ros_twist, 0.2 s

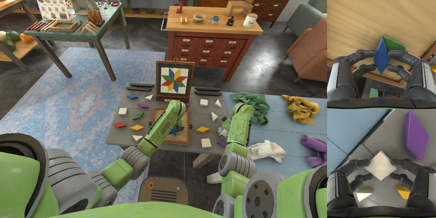R 476 -364 15, 0 0 -100, -77 64 0, 42, tips 19 -31 131, 18 27 131, -18 26 130, -18 -28 131. L 453 -28 30, 0 0 -100, 39 -92 0, 22, tips 19 20 131, 18 -18 131, -18 -19 131, -18 20 131. Base. Camera 104 5 795, 55 5 -83, 9 -100 0

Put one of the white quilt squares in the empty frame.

right_twist: {linear: {x: -0.002, y: 0.020, z: 0.084}, angular: {x: 0.00, y: 0.00, z: -0.04}}
right_gripper: {position: 0.027}
right_thumb: {thumb_x: 0.000, thumb_y: 0.000, thumb_z: 0.000}
right_index: {index_x: 0.000, index_y: 0.000, index_z: 0.000}
right_middle: {middle_x: 0.000, middle_y: 0.000, middle_z: 0.000}
right_ring: {ring_x: 0.000, ring_y: 0.000, ring_z: 0.000}
left_twist: {linear: {x: -0.001, y: 0.000, z: 0.012}, angular: {x: 0.00, y: 0.00, z: 0.00}}
left_gripper: {position: 0.023}
left_thumb: {thumb_x: 0.000, thumb_y: 0.015, thumb_z: 0.005}
left_index: {index_x: 0.000, index_y: -0.030, index_z: 0.010}
left_middle: {middle_x: 0.000, middle_y: -0.030, middle_z: 0.010}
left_ring: {ring_x: 0.000, ring_y: 0.035, ring_z: 0.015}
cmd_vel: {linear: {x: 0.000, y: 0.000}, angular: {z: 0.00}}
